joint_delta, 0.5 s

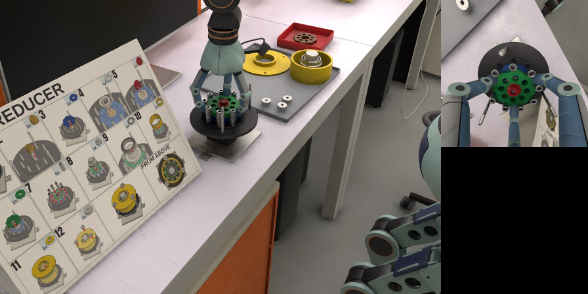R joints -21 33 101 -5 38 -86, 456 181 103, 0 0 -100, -35 94 0, 67, tips 0 -40 147, 37 21 146, -36 20 146. Torso joints 253. Base. Camera -3 918 657, 42 -67 -61, -85 -53 0

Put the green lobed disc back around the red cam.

R500500500500500500522t500487500i509506500m491505500 B500500500
